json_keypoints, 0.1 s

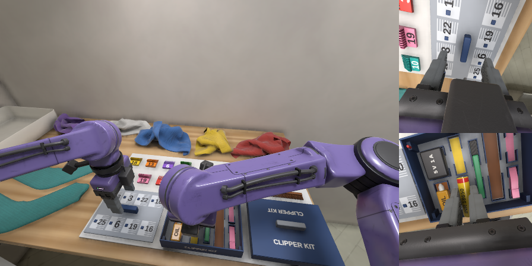R 364 -12 74, 27 -6 -96, -23 -97 0, 17. L 437 188 80, 0 0 -100, -98 19 0, 60. Base. Camera 137 -5 515, 80 -5 -59, -6 -100 0
{"right": {"points": [330.9, -4.7, 189.3, 368.0, 5.9, 74.1, 359.7, -30.1, 74.1]}, "left": {"points": [436.9, 188.3, 200.4, 398.1, 195.9, 80.3, 476.6, 180.4, 80.6]}, "base": [0.0, 0.0, 0.000]}

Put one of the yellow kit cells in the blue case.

{"right": {"points": [327.8, -4.0, 188.9, 363.3, 5.5, 73.6, 357.2, -25.9, 73.5]}, "left": {"points": [437.2, 188.2, 200.4, 398.4, 195.8, 80.3, 476.9, 180.3, 80.6]}}
